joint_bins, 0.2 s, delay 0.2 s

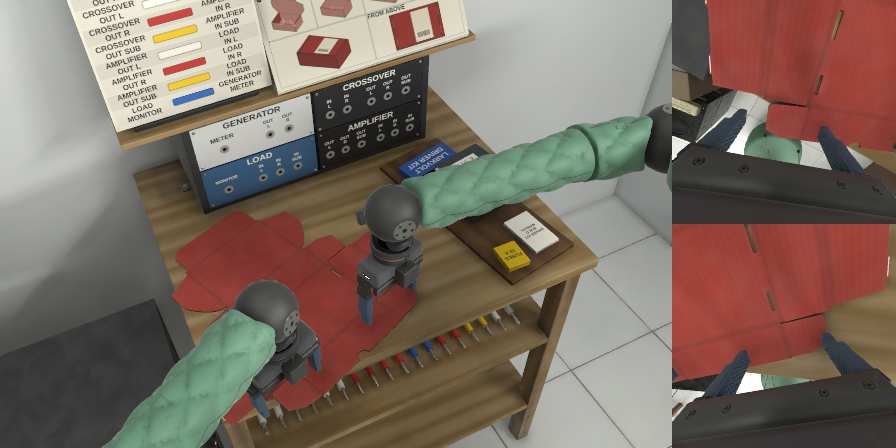R joints 75 46 -82 116 80 -90 69, 686 -150 34, 0 5 -100, -1 -100 -4, 100. L joints 84 40 -92 114 84 -84 74, 684 84 34, -1 -4 -100, -1 -100 5, 100. Torso joints 567. Base. Camera 211 362 968, 52 -45 -73, -69 -72 -6

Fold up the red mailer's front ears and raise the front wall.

128 128 128 128 128 128 128 233 128 128 128 128 129 129 127 231 128 128 128 128
